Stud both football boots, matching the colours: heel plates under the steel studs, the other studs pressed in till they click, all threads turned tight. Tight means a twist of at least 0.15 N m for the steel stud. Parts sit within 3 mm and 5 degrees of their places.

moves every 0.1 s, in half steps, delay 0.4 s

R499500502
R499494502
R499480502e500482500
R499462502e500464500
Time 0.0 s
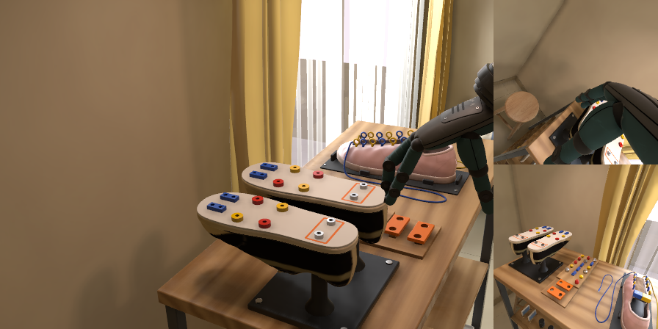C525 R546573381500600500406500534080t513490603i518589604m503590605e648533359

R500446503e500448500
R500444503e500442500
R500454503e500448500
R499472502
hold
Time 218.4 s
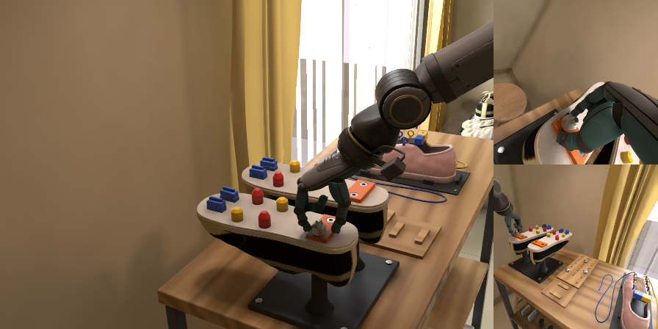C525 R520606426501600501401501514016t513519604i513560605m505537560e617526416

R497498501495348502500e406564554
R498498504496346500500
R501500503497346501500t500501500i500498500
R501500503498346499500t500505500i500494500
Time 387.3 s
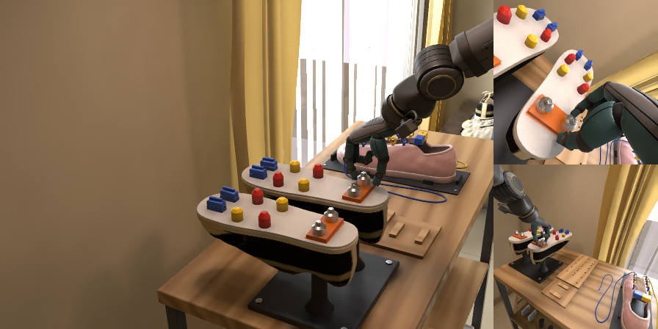C525 R543606463501600499419501558016t513519605i513559605m505536561e629523424

R497498501499386502500
R497498501499364502500
R497498501498352504500
R499498502499346502500
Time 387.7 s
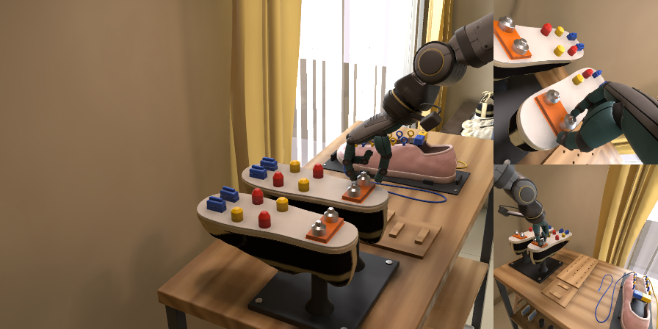C525 R543606463501600500402501521016t513519605i513560605m505536562e629523426

R501500503499346502500
R502500501499346502500t500506500i500495500
R502502501498346499500
R502500501498372499500t500506500i500495500
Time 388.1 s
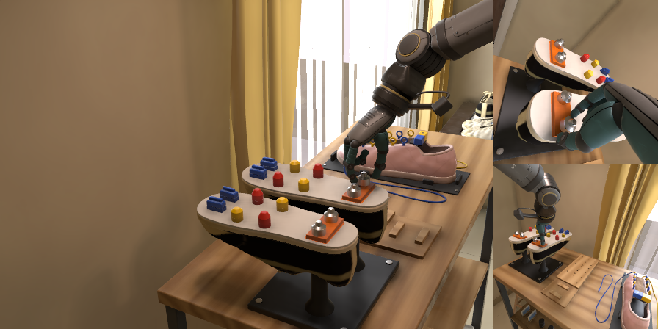C525 R542606463501600500410501457016t513519605i513560605m505536562e622526436

R501500503498416499500t500505500i500495500
Rt499500500i500494500
R502498501t500507498i501493498
Rt500514495i502486495m500500498
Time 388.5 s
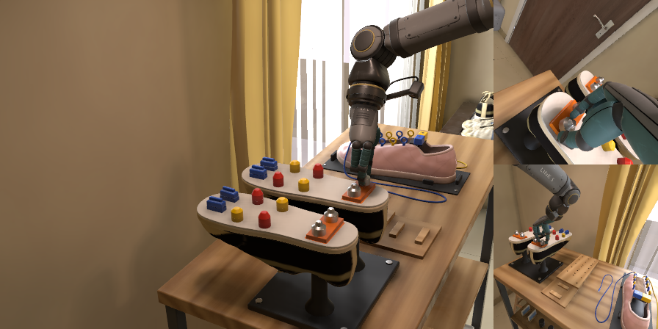C525 R542606463500600500471500404011t513522605i513556605m505536562e610537449

Rt501520493i503481492m500500497
R502498501500502500500
R502498501500514500500i503481493m500500497
R502498501502532501500t501519493m500500497
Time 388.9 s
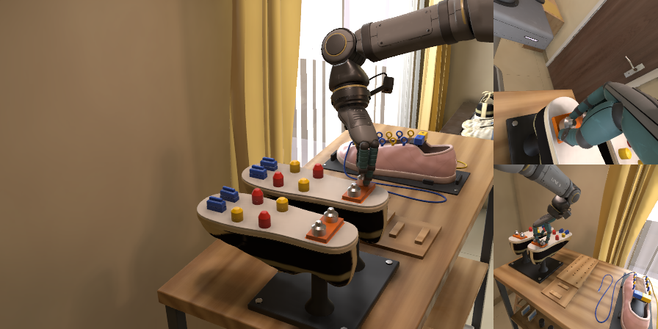C525 R542606463500600500508500400009t513524605i512555606m505536562e604543452

R502498501502558501500
R502498501502582501500
R500498500500608500500t503519493m500500497
R500498500500630500500
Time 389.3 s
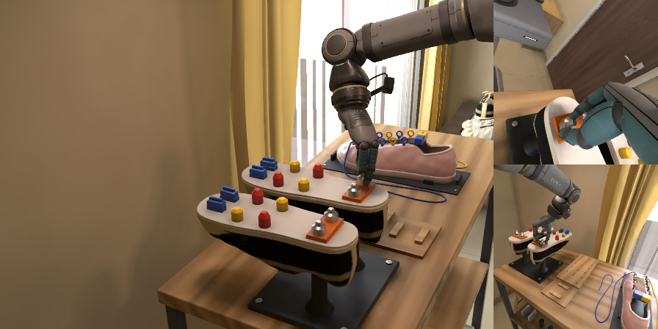C525 R542606463500600500505500400007t513525604i513553605m506536559e604543452

R502498501500644500500
R501498503500650500500
R501498503500650500500m500501498
R503498504500648500500
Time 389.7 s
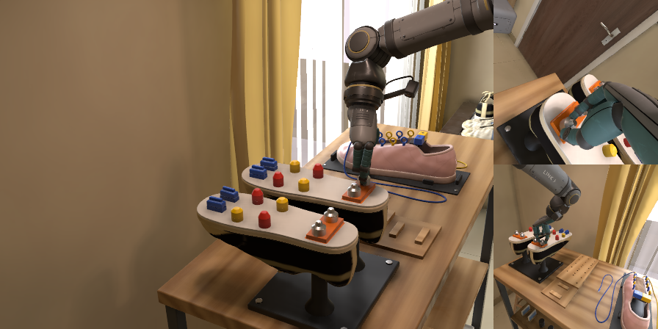C525 R542606463500600501462500408007t512526604i513554605m506537556e611536449

R503498504499630502500
R503498504501608503500
R503498504501590503500
R501498503502582501500
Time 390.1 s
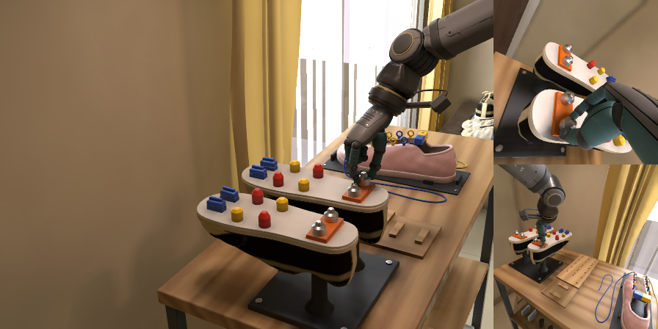C525 R542606463501600500407501463007t513526604i513554605m506537553e622527437

R502498501500578500500t501517494
R502498501500576500500
R502498501500576500500
R501498503503582499500
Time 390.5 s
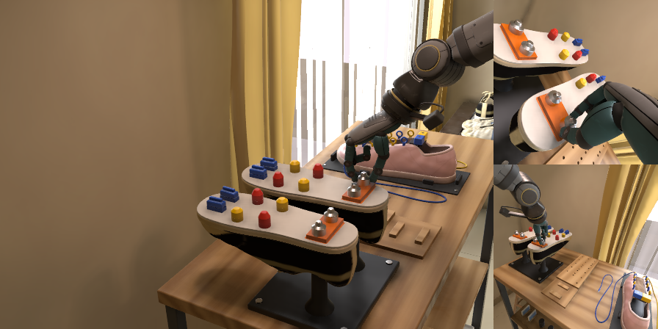C525 R542606463501600500403501523007t514527604i512555605m506538553e629523426

R501498503503600499500
R500498504504622497500
R500498504503638499500
R502498505505648498500
